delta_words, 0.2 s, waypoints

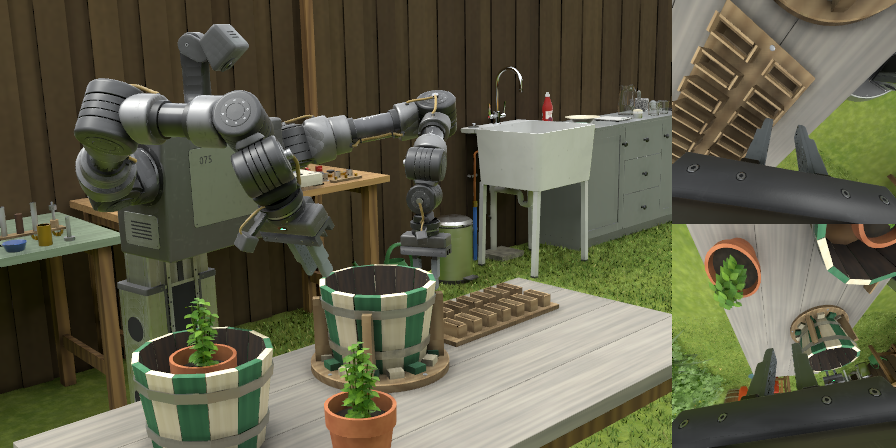R -45 362 1314, 34 85 40, -80 3 60, 22. L 190 588 1942, 1 100 0, -91 1 42, 30. Base. Camera 684, -1 22 98, 100 4 0

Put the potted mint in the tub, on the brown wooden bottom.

R left 21 down 61 near 78 tipaway 4 ccw 2 tipright 6 close 3 L right 0 tipaway 0 B500500500
